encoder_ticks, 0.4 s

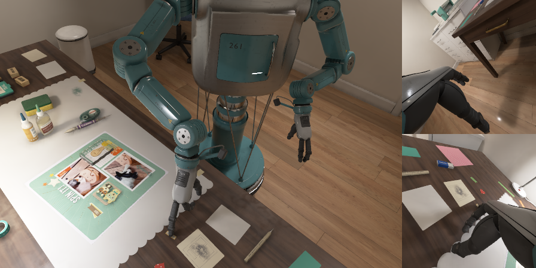R joints 86 30 -99 74 55 -61 87, 627 -188 765, -13 19 -97, 88 -43 -20, 76, tips 20 5 124, 20 46 120, 8 147 108. L joints -6 37 -36 132 -15 -76 62, 330 207 695, 0 0 -100, -98 -18 0, 96, tips 15 12 123, 21 -106 124, 4 -106 125. Torso joints 243. Camera 1095 -197 1498, -72 4 -69, 1 100 4
3025,2386,927,2890,2678,1359,3033,76,20,5,124,20,46,120,8,147,108,1975,2472,1638,3550,1879,1185,2753,96,15,12,123,21,-106,124,4,-106,125,243

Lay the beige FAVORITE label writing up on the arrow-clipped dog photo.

3026,2390,907,2966,2654,1334,3104,74,20,6,125,20,45,119,-2,144,112,1976,2471,1637,3547,1879,1187,2754,96,15,12,123,21,-106,124,4,-106,125,244
